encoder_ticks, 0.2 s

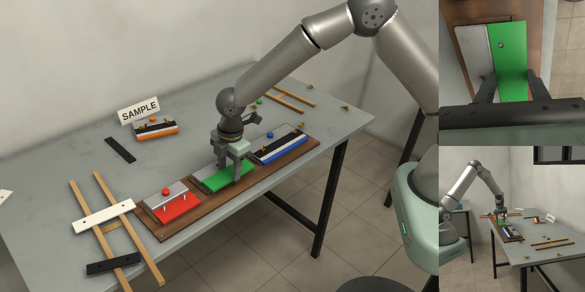R joints 7 40 9 96 -8 44 136, 592 0 49, 1 0 -100, -77 64 0, 49. Torso joints 535. Camera 481 813 768, 13 -78 -61, -99 -17 0
2125,2505,2154,3138,1951,2554,3595,49,535

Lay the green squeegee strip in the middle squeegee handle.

2124,2504,2152,3138,1953,2554,3600,59,535
